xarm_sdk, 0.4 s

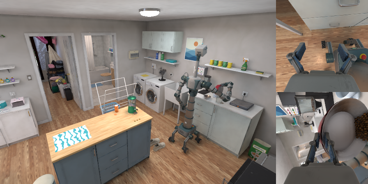R 501 -232 1244, 37 82 -44, -19 -39 -90, 16. L 208 224 580, 58 -7 -81, -13 -99 -1, 96. Base. Camera -2212 -1326 2173, 55 74 -39, 80 -59 0
right.set_servo_cartesian([500.8, -232.3, 1244.3, -116.0, 0.6, -24.7])
right.set_gripper_position(140)
left.set_servo_cartesian([208.5, 224.4, 580.1, -179.2, -35.8, -8.1])
left.set_gripper_position(850)
base.move(0.0, 0.0, 0.0)

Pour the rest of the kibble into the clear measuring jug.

right.set_servo_cartesian([500.5, -242.0, 1245.2, -112.9, 1.9, -24.6])
right.set_gripper_position(0)
left.set_servo_cartesian([208.3, 224.2, 580.2, -179.3, -35.9, -8.0])
base.move(0.0, -0.1, 0.0)
